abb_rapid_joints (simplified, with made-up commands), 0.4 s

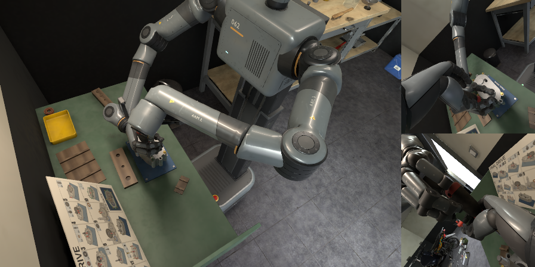R joints 34 40 -66 68 -15 65 146, 468 -8 1084, -69 72 2, 72 69 -1, 4, tips 17 36 123, 24 57 125, 6 57 125, -14 57 121. L joints 77 48 -74 104 112 -57 -46, 490 -33 1142, 1 0 -100, 32 95 1, 41, tips 17 -17 124, 26 -75 125, 6 -75 125, -13 -41 65. Torso joints 845. Base. Camera 698 392 1807, -42 -39 -82, -77 62 10
T_ROB_R: MoveAbsJ [34.4,40.1,-66.5,68.1,-14.5,65.4,145.5], v10, fine, tool0;
T_ROB_R: g_MoveTo 4.3;
T_ROB_R: Set_thumb [17.3,36.2,123.1];
T_ROB_R: Set_index [24.4,56.9,124.6];
T_ROB_R: Set_middle [5.6,57.1,124.8];
T_ROB_R: Set_ring [-13.5,57.4,120.9];
T_ROB_L: MoveAbsJ [76.9,48.1,-73.6,104.2,112.1,-57.4,-46.4], v10, fine, tool0;
T_ROB_L: g_MoveTo 41.4;
T_ROB_L: Set_thumb [16.7,-16.7,123.7];
T_ROB_L: Set_index [26.0,-74.6,124.9];
T_ROB_L: Set_middle [5.6,-74.5,124.6];
T_ROB_L: Set_ring [-13.2,-40.8,64.5];
Set_torso [844.9];
Set_base [0.0,0.0,0.0];

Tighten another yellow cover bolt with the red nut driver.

T_ROB_R: MoveAbsJ [34.1,40.6,-66.1,68.9,-14.6,64.8,145.5], v10, fine, tool0;
T_ROB_R: g_MoveTo 3.5;
T_ROB_R: Set_thumb [17.3,36.0,123.2];
T_ROB_R: Set_index [24.5,55.1,124.6];
T_ROB_R: Set_middle [5.6,57.4,124.7];
T_ROB_R: Set_ring [-13.9,57.7,120.9];
T_ROB_L: MoveAbsJ [78.2,56.5,-83.9,120.6,76.0,-40.3,13.2], v200, fine, tool0;
T_ROB_L: g_MoveTo 47.8;
T_ROB_L: Set_thumb [16.7,-13.9,123.6];
T_ROB_L: Set_index [26.8,-78.8,124.9];
T_ROB_L: Set_middle [5.6,-78.6,124.6];
T_ROB_L: Set_ring [-13.2,-40.7,69.2];
Set_torso [843.0];
